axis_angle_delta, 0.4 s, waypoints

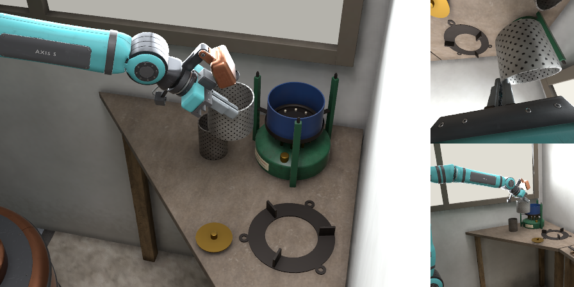R 773 -249 259, 71 -25 -66, 33 94 -1, 3. Camera 385 -1230 1184, 24 68 -70, 93 -36 -2

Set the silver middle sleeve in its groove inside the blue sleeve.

position: 10.8 0.2 6.0; rotation: -0.18 -0.09 0.98 3.0; gripper: 0.0
